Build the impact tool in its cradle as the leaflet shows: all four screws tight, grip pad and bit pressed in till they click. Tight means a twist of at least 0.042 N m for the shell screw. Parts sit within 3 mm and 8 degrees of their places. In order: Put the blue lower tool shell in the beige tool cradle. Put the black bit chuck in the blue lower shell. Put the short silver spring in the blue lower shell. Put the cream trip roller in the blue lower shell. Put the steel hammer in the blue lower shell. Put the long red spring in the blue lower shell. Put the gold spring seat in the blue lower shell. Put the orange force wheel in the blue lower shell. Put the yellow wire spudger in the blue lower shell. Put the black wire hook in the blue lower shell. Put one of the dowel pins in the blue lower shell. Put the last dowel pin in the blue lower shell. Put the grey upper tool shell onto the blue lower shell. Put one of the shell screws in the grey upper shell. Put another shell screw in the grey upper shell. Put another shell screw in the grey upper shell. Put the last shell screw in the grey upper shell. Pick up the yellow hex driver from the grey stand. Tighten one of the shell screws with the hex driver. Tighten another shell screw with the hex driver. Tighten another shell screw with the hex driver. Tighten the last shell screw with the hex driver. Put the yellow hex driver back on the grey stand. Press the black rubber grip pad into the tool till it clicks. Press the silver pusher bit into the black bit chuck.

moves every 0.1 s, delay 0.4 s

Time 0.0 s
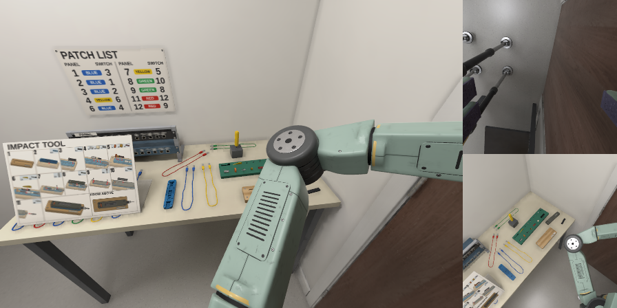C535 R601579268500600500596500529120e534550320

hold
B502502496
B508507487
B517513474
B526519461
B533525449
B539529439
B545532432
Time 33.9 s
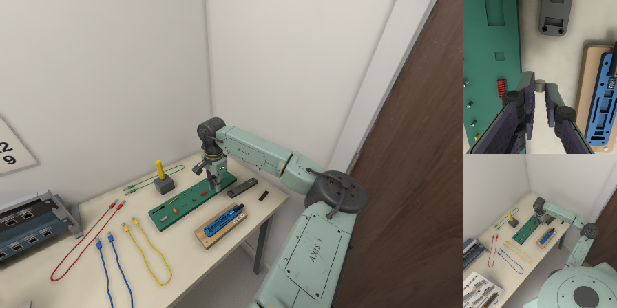C535 R489622367500600501568501426011e556573311

R510519479499501500500
R504522491
R501520497
R500511500
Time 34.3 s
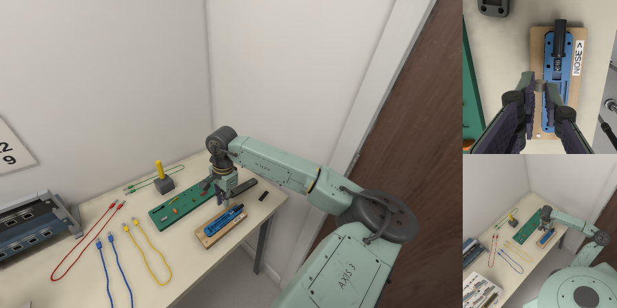C535 R497621349500600501566501425011e568573298

R500504500
hold
hold
R500501500
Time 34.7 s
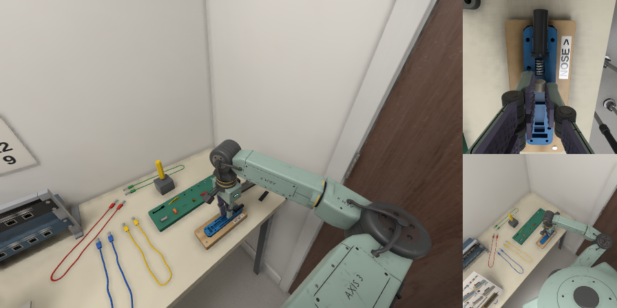C535 R498630346500600500566500425011e572577293

R500503500
R500505500
R500505500
R500503500
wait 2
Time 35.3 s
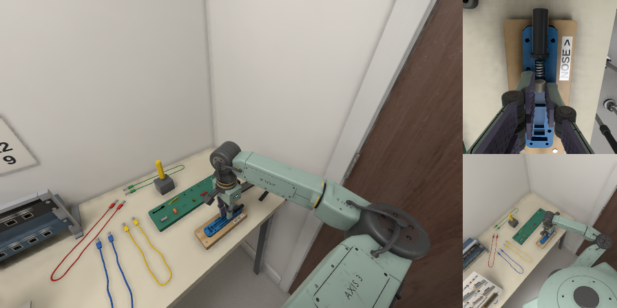C535 R498631346500600500566500425011e572578293

R500500500500501500514
R500500500500501500508
hold
hold
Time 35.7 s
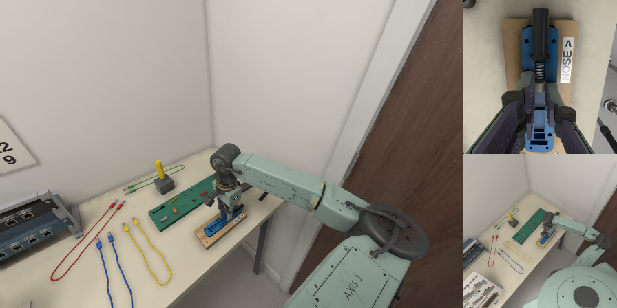C535 R498632346500600500566500425011e572579293

R500494500
R499481500e498494502
R490472500500499500507
R472476499
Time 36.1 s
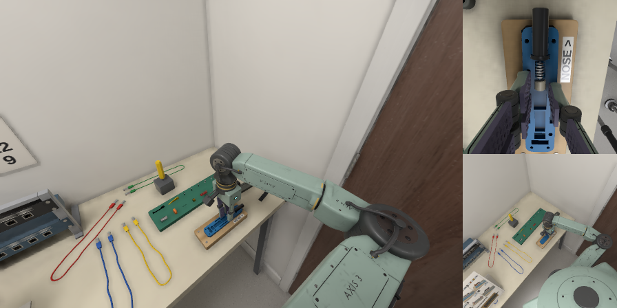C535 R498632346500600500565500424019e572579293

R455485499
R446495499500499500500
R443500499
R443502499500499500500
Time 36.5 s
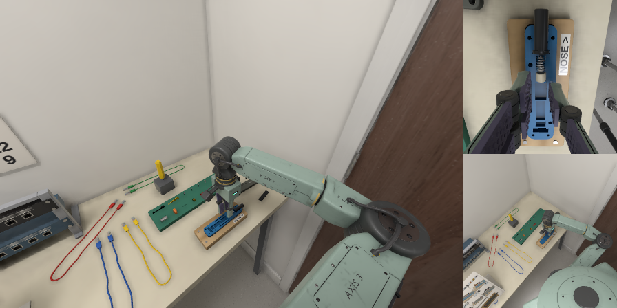C535 R497625346500600501566501424019e571576295

R442502499
R443503499500499501500
R444504499
R448508499500499501500
